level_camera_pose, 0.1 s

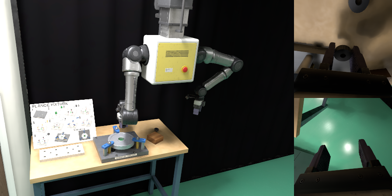R 450 769 1740, 0 100 0, 44 0 90, 66. L -120 891 1661, 0 100 0, 92 0 40, 35. Base. Camera 945, 2 37 93, 100 -7 0
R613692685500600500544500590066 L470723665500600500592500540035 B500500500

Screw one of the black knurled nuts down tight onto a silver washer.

L469709662500600500592500540001
